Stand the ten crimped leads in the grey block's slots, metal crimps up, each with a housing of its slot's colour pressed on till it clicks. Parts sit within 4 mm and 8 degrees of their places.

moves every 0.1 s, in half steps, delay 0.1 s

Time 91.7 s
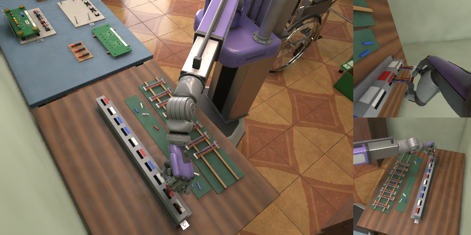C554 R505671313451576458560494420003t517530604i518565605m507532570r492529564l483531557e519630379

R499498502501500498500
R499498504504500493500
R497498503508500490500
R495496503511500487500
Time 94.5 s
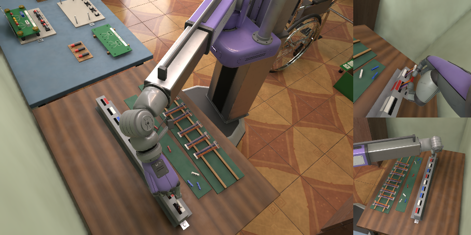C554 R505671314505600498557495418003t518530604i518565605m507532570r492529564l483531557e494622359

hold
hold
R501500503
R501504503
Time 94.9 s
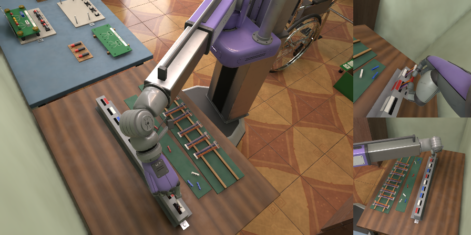C554 R505672314505600498557495418003t518530604i518565605m507532570r492529564l483531557e494623359

R501508503
R499512502
R499516502
R499518502
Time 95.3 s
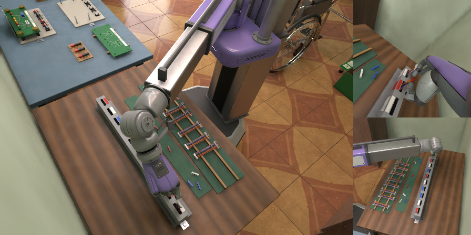C554 R505673314505600497557495418003t518530604i518565605m507532570r492529564l483531557e494624359

R499518502t500509497i502491496
Rt500511495i502488495
R499494502t499497501i499504502m499504517r499502514l499502514
R501480503
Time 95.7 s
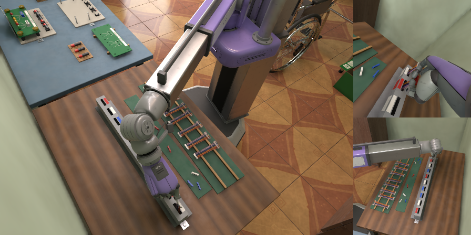C554 R505676314505600498557495418000t518538601i520556601m507532570r492529564l483531557e494626359

R501480503t499492504
Rt500496502m500501503
Rt501499501m500501501
hold
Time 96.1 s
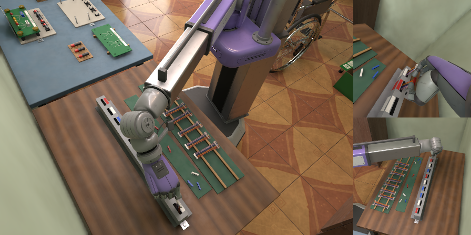C554 R505673314505600498557495418004t518531604i518563604m506536586r491531579l482533570e494624359

hold
Rm500500501
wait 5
R501496503t499497500i499504501
R499490502t499495500i499505501
R499472502499502502500
R499458502498504506500
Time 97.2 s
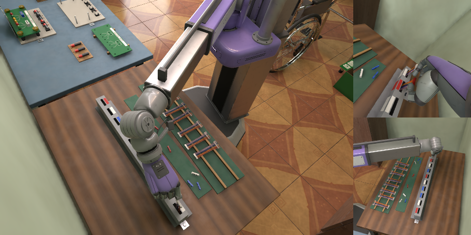C554 R505672314504600498557495418009t517528604i518567605m506536587r491531579l482533570e494624359

R501464503
R501482503497502501500
hold
hold
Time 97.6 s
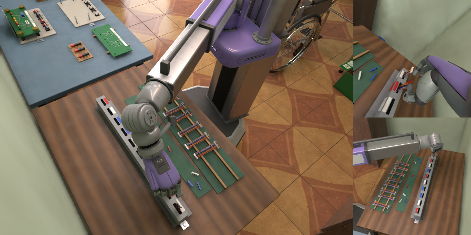C554 R505667314502600496555496417011t517526604i517568605m506536587r491531579l482533570e496619360

hold
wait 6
R494508498
R489518496
R491524497
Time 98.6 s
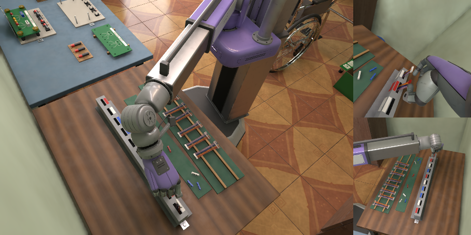C554 R504668313503600496555495417011t517526604i517568605m506536587r491531579l482533570e495619360

R496520499
R499512502
R499506502
hold
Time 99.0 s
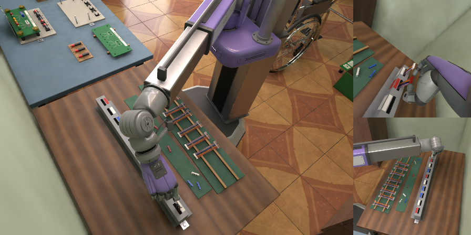C554 R503672313503600496555495417011t517526604i517568605m506536587r491531579l482533570e494623359

hold
R501498503t500502500i500498500
Rt501505499i501495499
Rt500503499i500497499m500499499r500500498l501500499
Rt500500499m500500499r500500499l500500501
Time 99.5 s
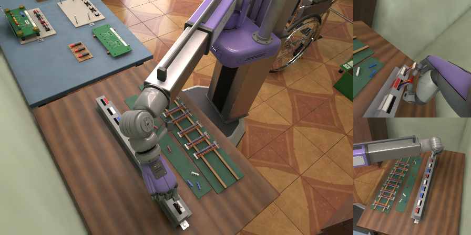C554 R503673313503600496555495417009t517527604i518567605m506536587r491531579l482533570e494623359

Ri500498500
Rt500502499i500497499m500499497r500499496l501499498
Rm500498496l502499496
Ri500497499m500498496r500499496
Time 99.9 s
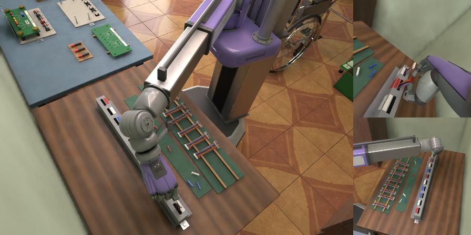C554 R503673313503600496555495417006t517529603i518564605m506536585r491531577l482532570e494623359

Rm500498496r500499496l501499496
Ri501496498m500499496r500499496l501500497
Rt500502499m500499496r500499496l501500497
Rm500500497r500499496l501500498
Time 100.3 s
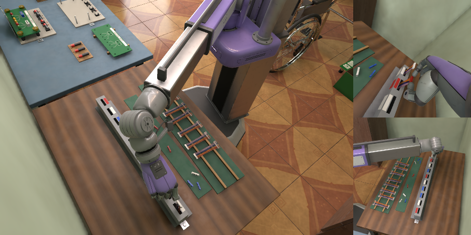C554 R503673313503600496555495417004t518530604i518565605m506533580r492530573l483531564e494623359

Rm500500497
hold
hold
R504494506501504496500t500504498i501493497r500501498
R508490509503506492500t500507497i501490495m500500498r500500497l501500499
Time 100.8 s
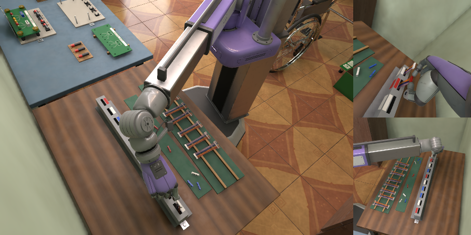C554 R503673313503600496555495417004t518530604i518565605m506533576r492529570l483531562e494623359

R508482509i502490495m500499496r500500496l501500497
R503478505t500508496i502489495r500499496
R501482503i502490495m500500497r500500496l500500498
hold
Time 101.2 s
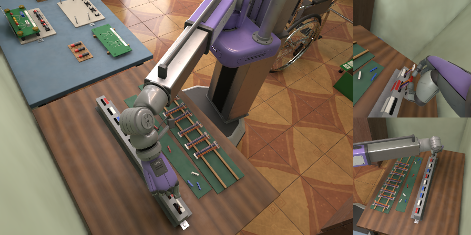C554 R504670314506600497552495415003t518530604i518564605m507533573r492529567l483531559e494622360

Rt500507497i501491496m500500498r500500497l501500499
hold
hold
R501506503t500506497i501492496
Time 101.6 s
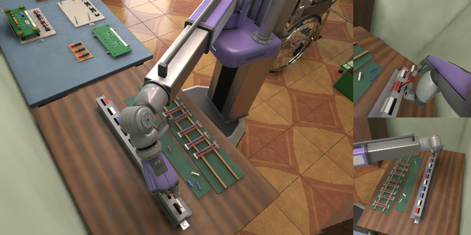C554 R504669314506600497552495415003t517530604i518564605m507533570r492528565l483530557e494621360

R501514503
R501516503t500505497i501493496
R501510503t500504498i501495498
R501504503t500501499i500498499r500500499
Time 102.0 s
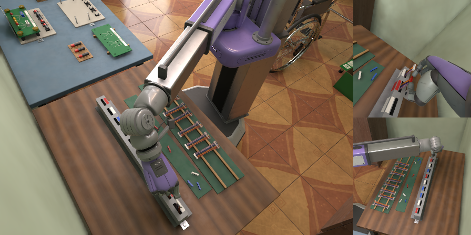C554 R504672314506600497553495415003t517530604i518564605m507533570r492528564l483530557e494623360

Rt500499500i500501500r500500501l500500501
Rr499500500l499500500
Rt500498500i500501500r500500499l501500500
R499498502t500498500i500502500r500500499l501500500
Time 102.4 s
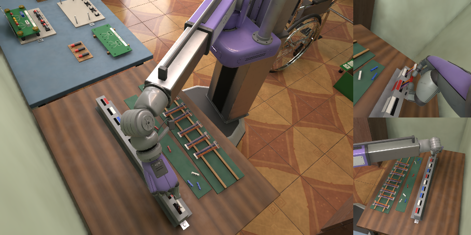C554 R504672314506600497553495415004t517530604i518565605m507533570r493528565l483530557e494624360

Rt500498500i500502500
Ri500502500m500500501r500500501l500500501
Rm500501508r500500504l500501505
Rm500501511r499502509l500500507
Rm500502511r499501506l500501509
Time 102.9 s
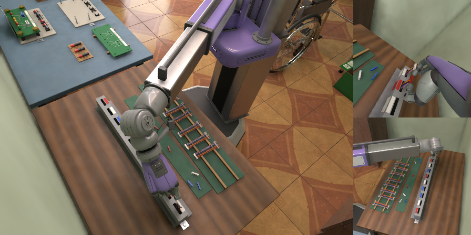C554 R504673314506600497553495415008t518527604i518568605m507533571r493528565l483530557e494624360

Rm500503508r499501504l500500504
Rm500501503r500501503l500501502
Rm500501503r500501503l500501502
Rm500501503r500501503
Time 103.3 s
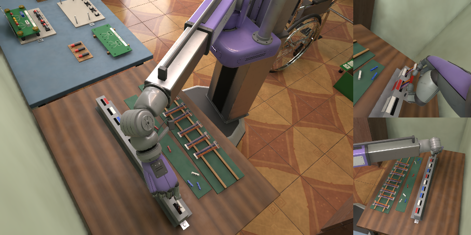C554 R504673314506600497553495415009t518527604i518568605m507535584r492530573l482531565e494624360

R501496503r499501503l500501505
R501488503
R503480505t500502500i500498500
R511478516503500497500i500498499r500500499
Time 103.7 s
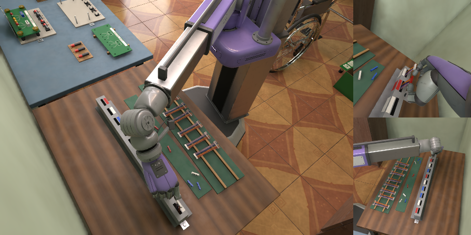C554 R504672314506600497553495415010t518527604i518568605m507536587r491531578l482532569e494623360

R523482531506500494500t500502499i500498499m500499498r500499497l500500499
R533492551508500490500t500502500m499500500r500500499l500500501
R540502570508500488500t500500499i500498500m500500499r500500498l501500500
R544514589511498487500t500500501i500499500m500501501r500501500l500501502
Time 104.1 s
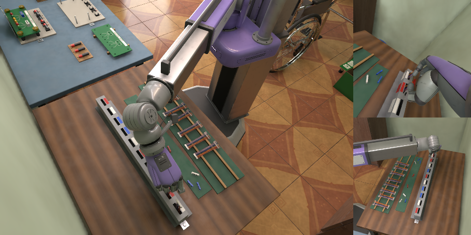C554 R507669317508600500552495415006t518529604i518566605m507536586r491531578l482532569e496621363

R547522598513498485500t500501500i500499500r500500499l500501501
R546530602513498485500i500499500m500500499r500499497l500500499
R546536602511498487500i500500501m500500501r500499500l500500501
R542540601511496487500
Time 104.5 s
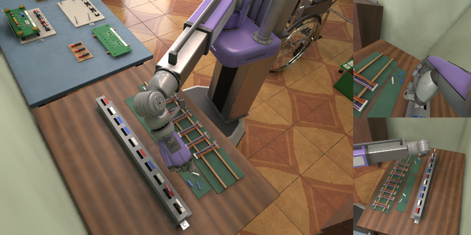C554 R517673336518598508553497415005t517531604i518565605m506536586r491531578l482532569e501625377

R542542596511496487500i500501500r500500501
R535542585513498487500
R530542575512498489500
R524538561510498489500
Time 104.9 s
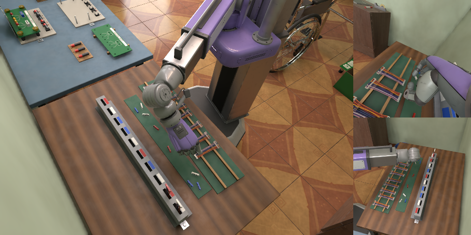C554 R525681355526595514554498416005t517531604i518565605m507536587r491531579l481532570e506633392

R518536548510498489500
R511532531509498491500
R506528519509498491500
R503518509
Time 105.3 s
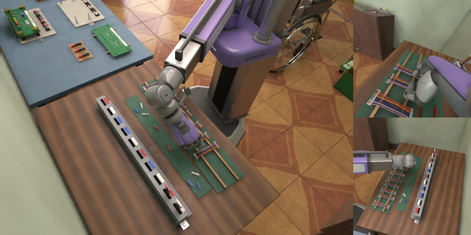C554 R529689365533592521555500416005t517531604i518566605m507536587r491531579l481532570e507640398

hold
hold
hold
hold
hold
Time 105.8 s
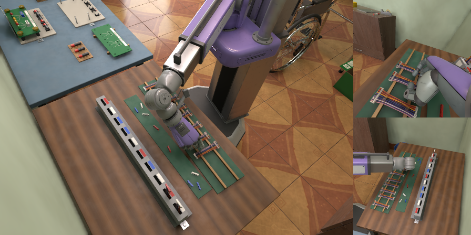C554 R530691366535591524555501417005t517531604i518566605m507536587r491531579l481532570e506643398

hold
R499510502
R499522502
R499526502
R500520500
R499512502
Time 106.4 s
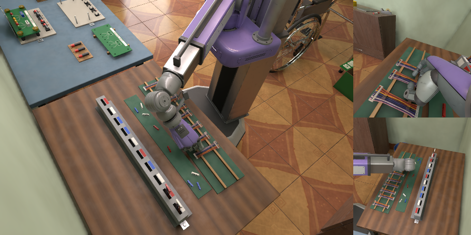C554 R530695366535591524555500417005t517531604i518566605m507536587r491531579l481532570e506646397

R499506502
hold
hold
Rt500503500i500497499
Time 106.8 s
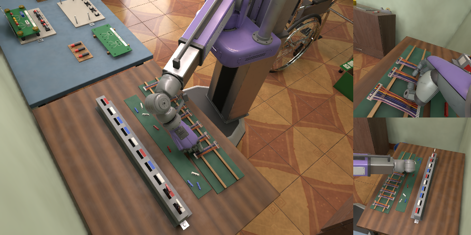C554 R530697366535591524555500416005t517531604i518566605m507536587r491531579l481532570e506647397

Rt500505500i500495499
hold
Rt500501500i500500501
Rt500499499i500499500m500500498r500500498l501500499
Rm500499497r500499497l501500498
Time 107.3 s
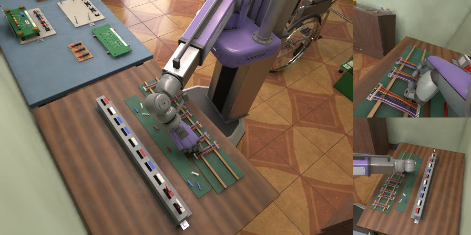C554 R530696366535591523555500416000t517534604i518562604m507536587r491531579l481532570e506647397

Rt500501499i500498499m500499496r500499496l501500497
Rm500499497r500499496
Rl501500498
Rm500499498r500500497
hold
R501498503
R502488501
R500476500497500501500
